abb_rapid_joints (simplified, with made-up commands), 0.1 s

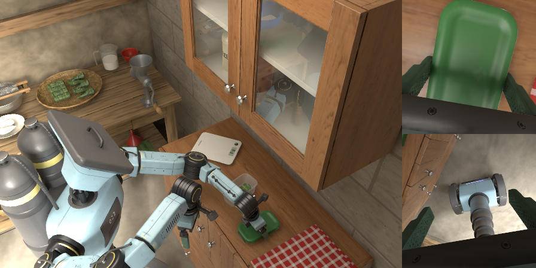R joints 124 11 -95 82 -57 96 -109, 407 -1 288, 0 0 -100, 0 -100 0, 110. L joints 72 27 -69 70 52 -95 82, 604 240 20, 22 23 -95, 71 -71 0, 97. Torso joints 225. Camera 681 -678 1402, -22 69 -68, 96 26 -5
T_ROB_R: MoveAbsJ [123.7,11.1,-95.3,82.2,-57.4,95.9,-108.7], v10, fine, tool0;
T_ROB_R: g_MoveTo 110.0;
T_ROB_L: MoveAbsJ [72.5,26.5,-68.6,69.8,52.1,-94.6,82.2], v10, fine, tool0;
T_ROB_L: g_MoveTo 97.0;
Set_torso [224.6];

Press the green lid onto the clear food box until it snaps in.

T_ROB_R: MoveAbsJ [123.8,11.2,-95.3,82.3,-57.4,95.9,-108.7], v10, fine, tool0;
T_ROB_L: MoveAbsJ [73.6,26.9,-67.9,71.0,52.3,-96.2,82.4], v60, fine, tool0;
T_ROB_L: g_MoveTo 87.2;
